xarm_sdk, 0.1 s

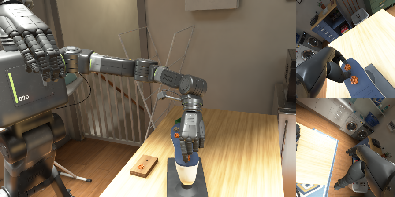R 440 -153 1359, 0 0 -100, 100 0 0, 96, tips 15 -12 123, 21 106 124, 4 106 125, -13 107 122, -28 104 102. L 589 181 1017, 0 1 -100, -44 90 1, 12, tips 14 -29 124, 16 -67 125, 6 -45 63, -10 -42 56, -22 -42 51. Base. Camera 949 -421 1480, -60 72 -35, 78 62 -6
right.set_servo_cartesian([440.5, -152.8, 1359.0, 179.9, 0.0, 90.0])
right.set_gripper_position(850)
right.move_thumb(15.0, -12.1, 123.1)
right.move_index(21.1, 105.7, 124.2)
right.move_middle(4.0, 106.3, 125.3)
right.move_ring(-12.5, 106.7, 121.6)
right.move_little(-28.1, 104.4, 102.2)
left.set_servo_cartesian([589.3, 181.3, 1016.7, 179.4, 0.2, -153.6])
left.set_gripper_position(106)
left.move_thumb(14.5, -28.8, 123.8)
left.move_index(15.5, -66.8, 124.8)
left.move_middle(6.3, -44.8, 62.7)
left.move_ring(-10.1, -42.3, 56.1)
left.move_little(-22.0, -42.1, 51.0)
base.move(0.0, 0.0, 0.0)

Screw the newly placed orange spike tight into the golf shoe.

right.set_servo_cartesian([440.4, -152.3, 1359.0, 179.9, 0.1, 90.0])
right.move_thumb(14.9, -12.0, 123.1)
left.set_servo_cartesian([588.9, 180.1, 1017.4, 180.0, 0.3, -132.6])
left.set_gripper_position(114)
left.move_thumb(14.7, -28.5, 123.9)
left.move_index(15.5, -67.7, 125.8)
left.move_ring(-10.6, -41.8, 56.8)
left.move_little(-21.6, -42.1, 50.9)
base.move(0.1, 0.0, 0.0)
